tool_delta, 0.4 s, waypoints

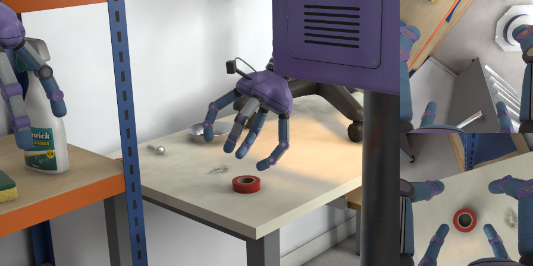R 54 432 1287, -53 81 -25, 22 41 88, 109, tips 0 -65 179, 65 0 179, 0 64 179, -65 0 179. L -317 235 875, 0 100 0, 76 0 65, 195, tips 0 110 179, 110 0 179, 0 -110 179, -110 0 179. Camera 528, -2 29 96, 100 6 0

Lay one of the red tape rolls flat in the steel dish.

R493506519500500499501t500500500i500500500m500500500r500500500 L500500500
